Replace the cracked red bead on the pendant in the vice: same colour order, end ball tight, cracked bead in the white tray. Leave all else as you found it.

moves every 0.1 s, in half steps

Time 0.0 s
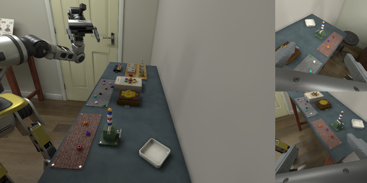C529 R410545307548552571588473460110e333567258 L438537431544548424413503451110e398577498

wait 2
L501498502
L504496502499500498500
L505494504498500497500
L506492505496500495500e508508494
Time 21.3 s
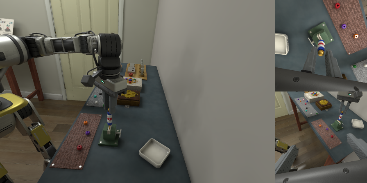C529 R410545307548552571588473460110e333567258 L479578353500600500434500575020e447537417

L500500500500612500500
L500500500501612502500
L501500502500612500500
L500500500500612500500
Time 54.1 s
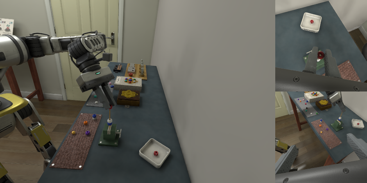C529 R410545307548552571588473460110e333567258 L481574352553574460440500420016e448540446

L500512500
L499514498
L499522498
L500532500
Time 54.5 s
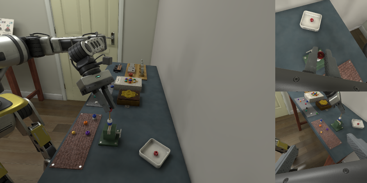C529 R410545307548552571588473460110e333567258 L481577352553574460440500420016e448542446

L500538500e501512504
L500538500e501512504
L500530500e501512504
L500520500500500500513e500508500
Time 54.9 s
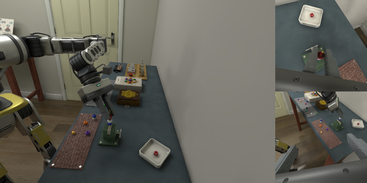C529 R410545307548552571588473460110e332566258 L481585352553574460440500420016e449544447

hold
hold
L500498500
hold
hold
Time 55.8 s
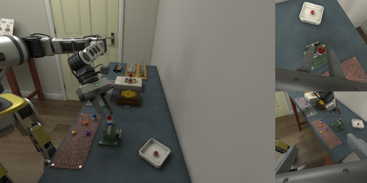C529 R410545307548552571588473460110e333567258 L479585354553574460440500420029e448544449

L449508552504496505500
L445524563505496506500
L447536569505496506500
L452540568505494506500e480508556
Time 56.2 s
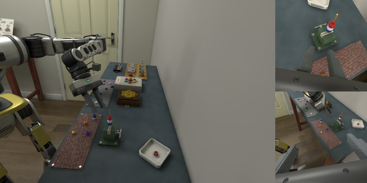C529 R410545307548552571588473460110e333567258 L466589368551578463442500419029e445546460

L462546555505494506500
L474546538505496506500
L486540521504498505500
L493526508502498503500
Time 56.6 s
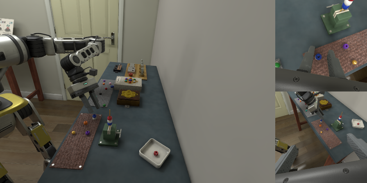C529 R410545307548552571588473460110e333567258 L460598377549581467445500417029e442549466

L498514501
hold
hold
hold
L500510500
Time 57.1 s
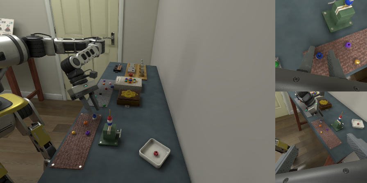C529 R410545307548552571588473460110e333567258 L460600377549581468445500416029e442549466

L500520500
L500532500
L502536499
L500532500
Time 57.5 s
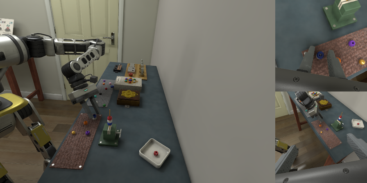C529 R410545307548552571588473460110e333567258 L460606377549581468445500416029e442553466

L500522500
hold
hold
hold
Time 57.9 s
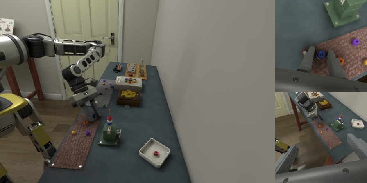C529 R410545307548552571588473460110e333567258 L460609377549581468445500416029e442554465

L500500500500500500484
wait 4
L500500500500500500496
hold
hold
L500490500
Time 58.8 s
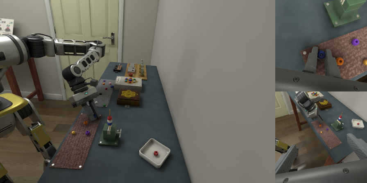C529 R410545307548552571588473460110e333567258 L460609377549581468445500416016e442554465

L500476500
L505454496500502500500e502472499
L510438490
L520424474500504500500
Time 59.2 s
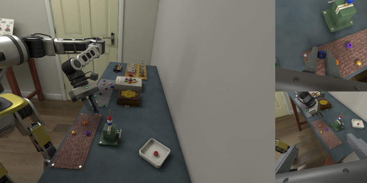C529 R410545307548552571588473460110e333567258 L461602376549581468445500417016e442549465

L530418461500504500500
L537418456500504500500
L540420454
L545426450500504500500e512460453
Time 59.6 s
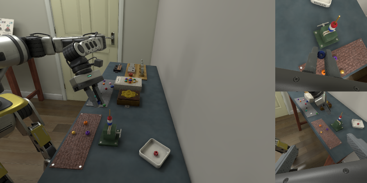C529 R410545307548552571588473460110e333567258 L467584368547581466442500418016e445542458

L547434446
L547458446499504498500
L543484448
L535502460
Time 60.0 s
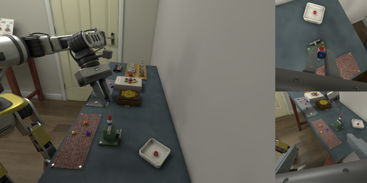C529 R409545307548552571588473460110e333567258 L477573357546581465440500420016e448537446

L522506476500502500500
L510504490
hold
hold
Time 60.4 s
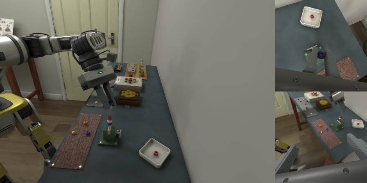C529 R410545307548552571588473460110e333567258 L481574352546581465439500421016e448538443

L498506501
L500512500
L500514500
L500516500
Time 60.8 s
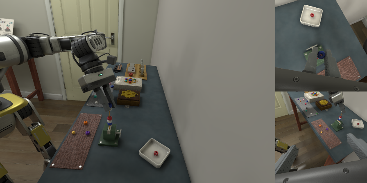C529 R410545307548552571588473460110e333567258 L481576352546581465439500421016e448539443

L500526500
L500536500
L500532500
L500522500500500500513
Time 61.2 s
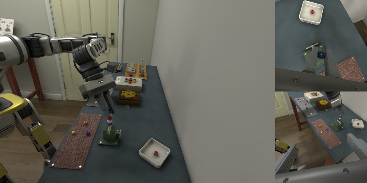C529 R410545307548552571588473460110e333567258 L481582352546581465439500421016e449542443

hold
L500504500
hold
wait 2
L492496506
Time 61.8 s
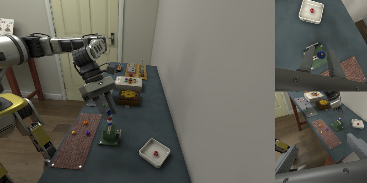C529 R410545307548552571588473460110e333567258 L481583352546581465439500421029e449542443

L483494514
L466492524505500506500
L451496531512500516496
L438512521517500522500
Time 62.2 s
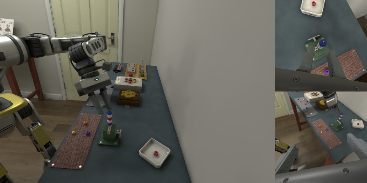C529 R410545307548552571588473460110e333567258 L474582357542585468439500421027e448541446

L431530506520500525500e503492472
L427542494522500528500e505494458
L425546488522500528500
L425548488522500528500
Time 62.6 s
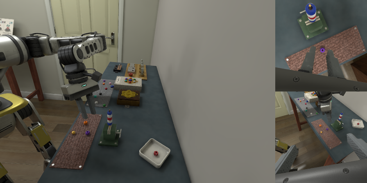C529 R410545307548552571588473460110e333567258 L459590356524595482439500421025e449540439

L427548488522500528500
L440550491519500528500
L458550495516500523500
L477538500512500516500
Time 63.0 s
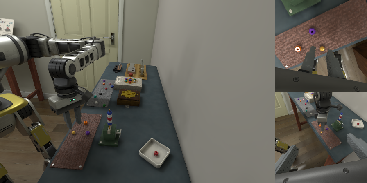C529 R410545307548552571588473460110e333567258 L446601355505600496439500420025e450545429

L490524500507500509500
L497512500504500505500
hold
hold
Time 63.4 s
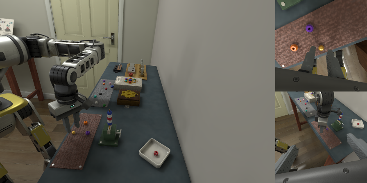C529 R410545307548552571588473460110e333567258 L444604355500600500439500420025e450547427

L500500500
hold
L500506500
L500514500
L500522500
L500526500
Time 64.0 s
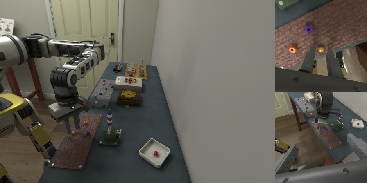C529 R410545307548552571588473460110e333567258 L444607355500600500439500420025e450548427

L500522500
L500514500
hold
hold
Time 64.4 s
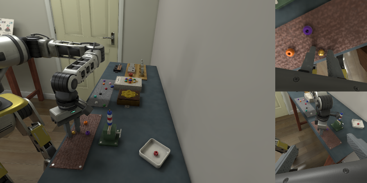C529 R410545307548552571588473460110e333567258 L444610355500600500439500420025e450550427

L500500500500500500485
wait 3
L500500500500500500497
hold
L500500500500500500497
hold
hold
L500490500500496500500
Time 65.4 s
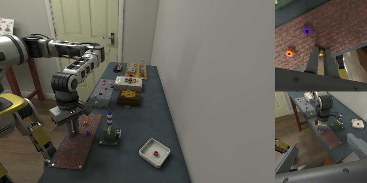C529 R410545307548552571588473460110e333567258 L444610355500600500439500420013e450550427

L500476500500492500500
L504458499500482500500
L512446499500470500500
L524440499500464500500
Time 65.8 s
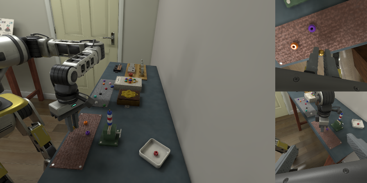C529 R410545307548552571588473460110e333567258 L445602354500600500451500413013e450546427

L533442500500462500500
L540444499500462500500
L544446498500462500500
L546446497500462500500
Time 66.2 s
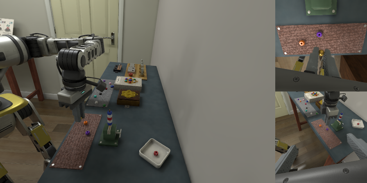C529 R410545307548552571588473460110e333567258 L454590354500600500477500403013e449540426

L547446499500462500500
L547446499500462500500
L547450499500462500500
L549458498500462500500
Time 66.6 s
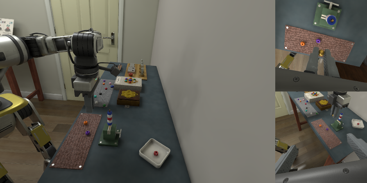C529 R410545307548552571588473460110e333567258 L464578354500600500506500400013e448535424

L553470497500462500500
L557486499500462500500
L557498499502466499500
L544504498502474499500
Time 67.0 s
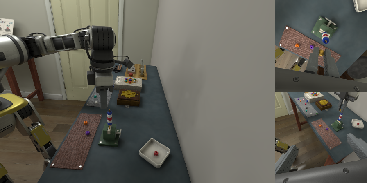C529 R410545307548552571588473460110e333567258 L476574354500600500533500406013e447533418

L527506499499484498500
L513504500499492498500
hold
hold
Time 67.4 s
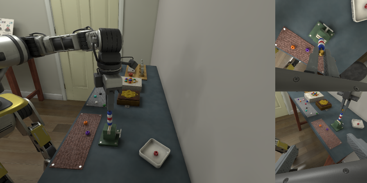C529 R410545307548552571588473460110e333567258 L479575353500600500540500408013e446533416

L500500500
hold
L500504500
L500508500
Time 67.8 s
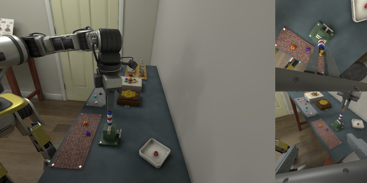C529 R410545307548552571588473460110e333567258 L479575353500600500540500408013e446533416

L500510500
L500510500
L500510500
L500510500
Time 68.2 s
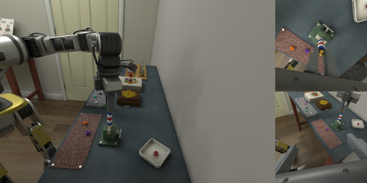C529 R410545307548552571588473460110e333567258 L479578353500600500540500408013e447534417

hold
hold
L500502500500528500500
L500502500500558500500
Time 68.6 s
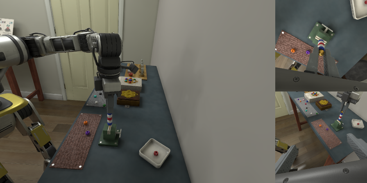C529 R410545307548552571588473460110e333567258 L480578353500600500527500404013e447535417

L500502500500580500500
L500502500500594500500
L500502500500602500500
L500502500500604500500
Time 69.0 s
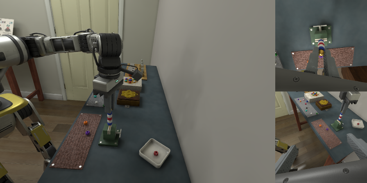C529 R410545307548552571588473460110e333567258 L480578353500600500459500409013e447535417

L500502500500604500500
L500502500502604499500
L500502500502604499500
L500502500500604500500
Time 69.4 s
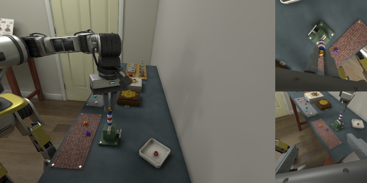C529 R409545307548552571588473460110e333567258 L480578353500600500411500454013e447536417

L500502500500604500500
L500502500500602500500
L500502500500602500500
L500502500500604500500
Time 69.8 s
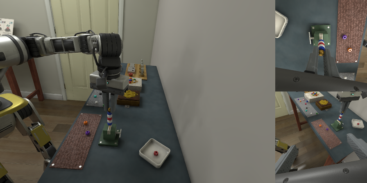C529 R410545307548552571588473460110e333567258 L480578353500600500404500528013e447537417

L500502500500604500500
L500502500502604499500
L500502500502604499500
L500502500500604500500
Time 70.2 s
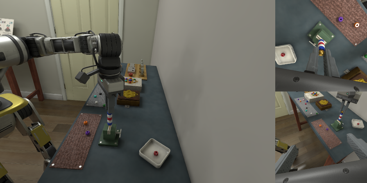C529 R410545307548552571588473460110e333567258 L480578353500600500459500591013e447537417

L500502500501602502500
L500502500500602500500
L500502500500604500500
L500502500500602500500
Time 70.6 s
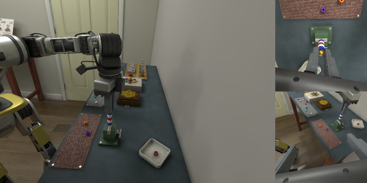C529 R410545307548552571588473460110e333567258 L480578353500600500534500594013e447538417

L500502500502588499500
L500502500502570499507
L500500500500542500500
L500500500
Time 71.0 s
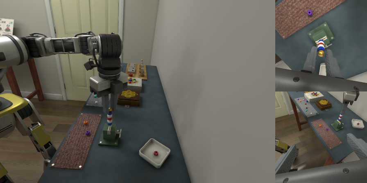C529 R410545307548552571588473460110e333567258 L480578353500600500570500572020e447538416

hold
L500500500500494500500
L500500500500470500500
L500500500500440500500
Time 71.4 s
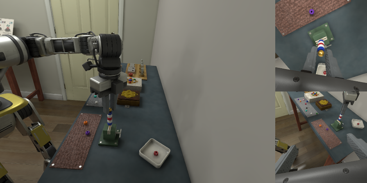C529 R410545307548552571588473460110e333567258 L479578353500600500558500581020e447538417

L500498500500414500500
L500498500500396500500
L500500500500390500500
L500500500500388500500
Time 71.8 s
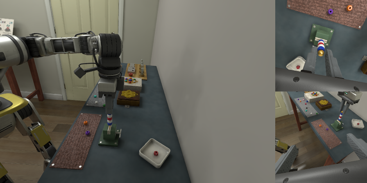C529 R410545307548552571588473460110e333567258 L480578353500600500487500599020e447538417

L500500500500388500500
L500500500500388500500e498492501
L500500500500388500500
L500500500498388501500
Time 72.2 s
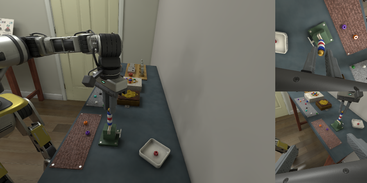C529 R410545307548552571588473460110e333567258 L480578353500600500418500557020e447536416

L500500500498390501500
L500500500500390500500
L500500500500388500500
L500500500500388500500
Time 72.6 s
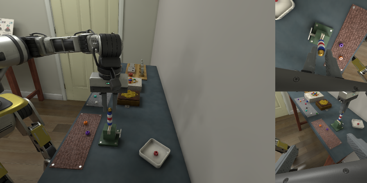C529 R410545307548552571588473460110e333567258 L480578353500600500401500489020e447536417

L500500500500388500500
L500500500500388500500
L500500500500388500500
L500500500500388500500
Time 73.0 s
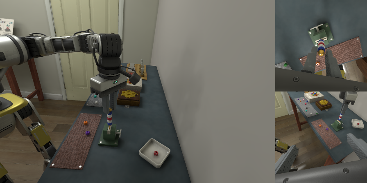C529 R410545307548552571588473460110e333567258 L480578353500600500450500414020e447536417

L500500500500388500500
L500500500500388500500
L500500500500388500500
L500500500500388500500
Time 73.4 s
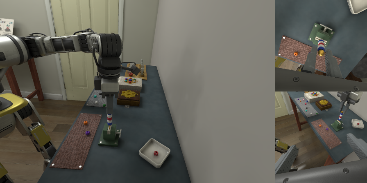C529 R410545307548552571588473460110e333567258 L480578353500600500530500405020e447535417

L500500500500388500500
L500500500500390500500
L500500500500390500500
L500498500500390500500e497488500
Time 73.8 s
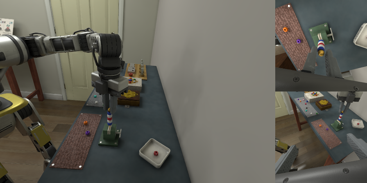C529 R410545307548552571588473460110e333567258 L480578353500600500590500457020e447535417

L500498500500404500500
L500500500498424501500
L500502500500456500500
L500500500500484500500
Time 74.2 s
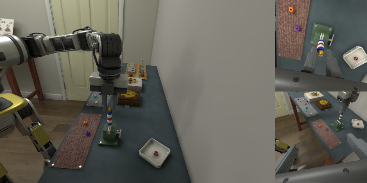C529 R410545307548552571588473460110e333567258 L480578353500600500600500502020e446533417

hold
L500500500500500500490
hold
hold
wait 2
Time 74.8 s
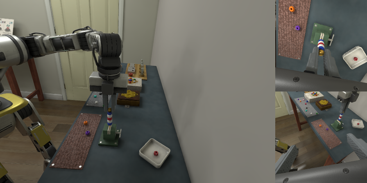C529 R410545307548552571588473460110e333567258 L480578353500600500600500502013e446533417

hold
L500500500500530500500
L500500500500564500500
L500500500500588500500
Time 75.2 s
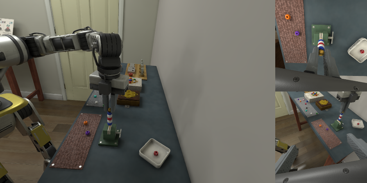C529 R410545307548552571588473460110e333567258 L480578353500600500596500471013e446533417

L500500500500602500500
L500500500500610500500
L500500500500612500500
L500500500500612500500
